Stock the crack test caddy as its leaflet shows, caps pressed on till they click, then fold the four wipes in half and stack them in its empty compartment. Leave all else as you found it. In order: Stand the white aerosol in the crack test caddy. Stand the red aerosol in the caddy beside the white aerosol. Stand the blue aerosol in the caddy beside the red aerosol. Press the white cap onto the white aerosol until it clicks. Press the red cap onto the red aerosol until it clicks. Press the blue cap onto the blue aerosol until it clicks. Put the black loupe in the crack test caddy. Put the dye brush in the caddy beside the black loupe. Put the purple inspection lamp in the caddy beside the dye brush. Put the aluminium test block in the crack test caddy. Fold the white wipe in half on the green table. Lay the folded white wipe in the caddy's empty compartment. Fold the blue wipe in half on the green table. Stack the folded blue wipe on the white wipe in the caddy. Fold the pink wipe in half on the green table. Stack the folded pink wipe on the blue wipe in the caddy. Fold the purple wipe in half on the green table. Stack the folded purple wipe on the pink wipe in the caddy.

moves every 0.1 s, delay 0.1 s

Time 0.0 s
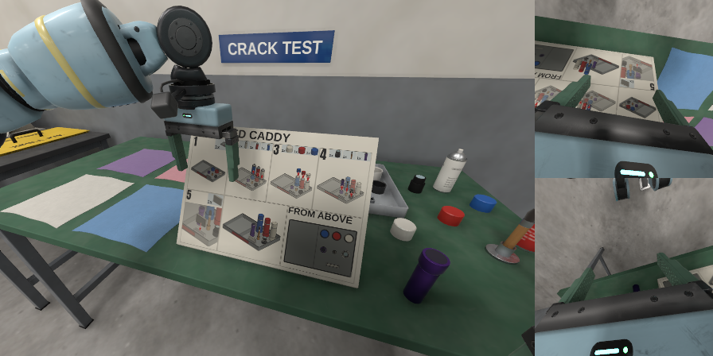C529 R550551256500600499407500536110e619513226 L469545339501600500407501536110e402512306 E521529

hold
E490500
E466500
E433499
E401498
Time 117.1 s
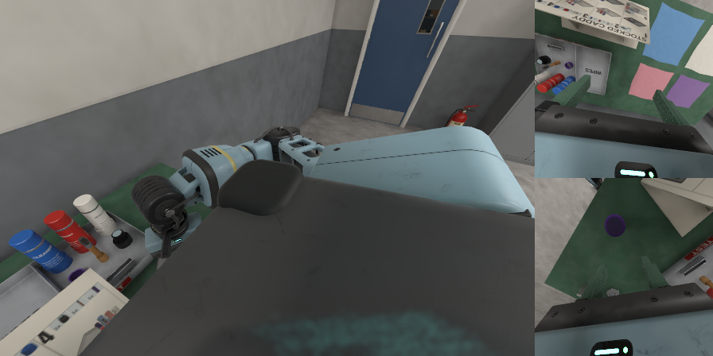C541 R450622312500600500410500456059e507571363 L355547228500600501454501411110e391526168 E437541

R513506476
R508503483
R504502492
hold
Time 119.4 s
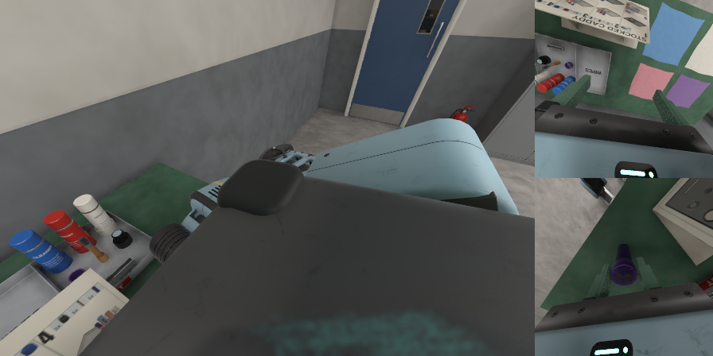C541 R456640300500600500411500455037e507582358 L355547228500600501454501411110e391526168 E437541

hold
hold
R500493501
R500486502
R499475504
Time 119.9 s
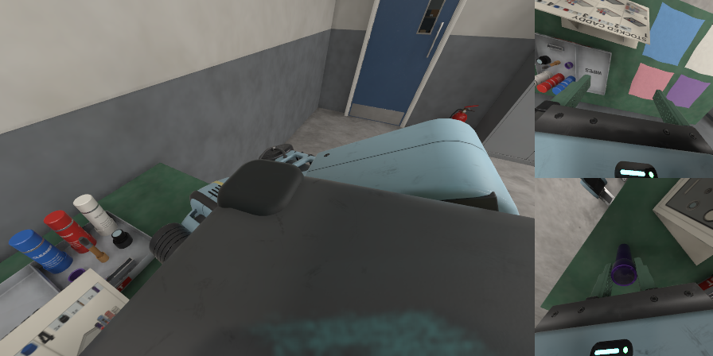C541 R457640300500600500411500455037e507581359 L355547228500600501454501411110e391526168 E437541

R497469507
R488470518
R480477530
R474484537
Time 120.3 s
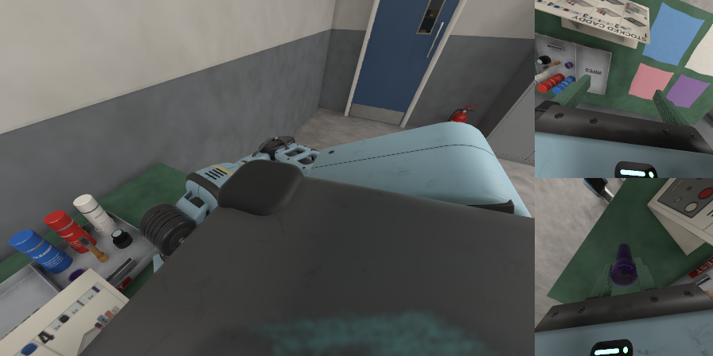C541 R454627305500600500411500455037e506575361 L355547228500600501454501411110e391526168 E437541

R471489538
R469492537
R466493535
R463495532
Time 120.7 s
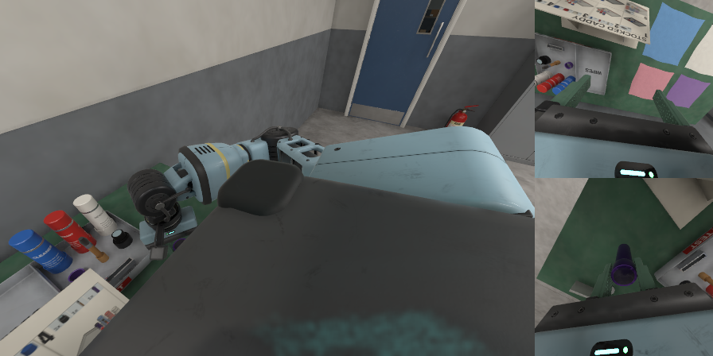C541 R442622320501600500411500455037e506570363 L355547228500600501454501411110e391526168 E437541

R462497529
R465497525
R470498521
R478498515
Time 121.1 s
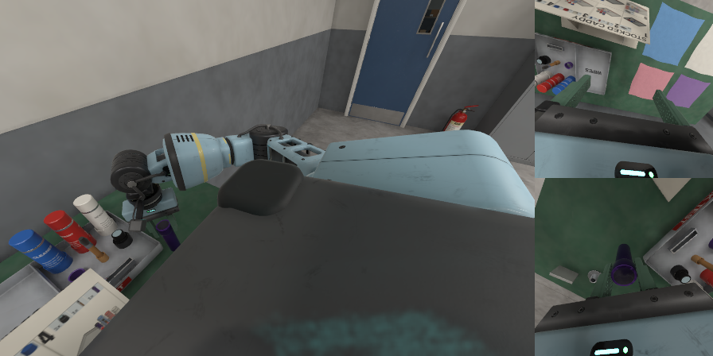C541 R426620333501600500411501455037e498568360 L355547228500600501454501411110e391526168 E437541

R487499509
R494499505
hold
hold
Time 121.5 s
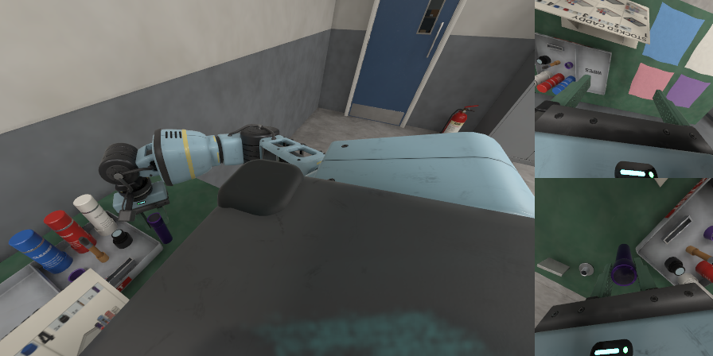C541 R420620338500600500411500455037e494567359 L355547228500600501454501411110e391526168 E437541

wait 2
R501500501 B500500501
R502500501500501500500 B500500502
R503500502 B500500504
R504499503500501500500 B500500505
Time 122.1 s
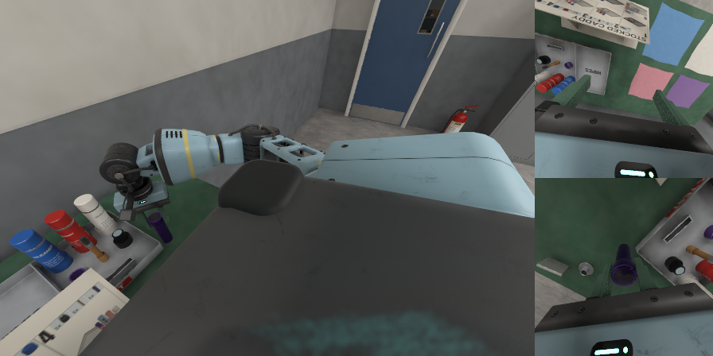C541 R420620338500600500411500455037e494567359 L355547228500600501454501411110e391526168 E437541

R505499503500501500500 B500500506
R506500504500502500500 B500500507
R506500505500502500500 B500500508
R507499505500502500500 B500500509
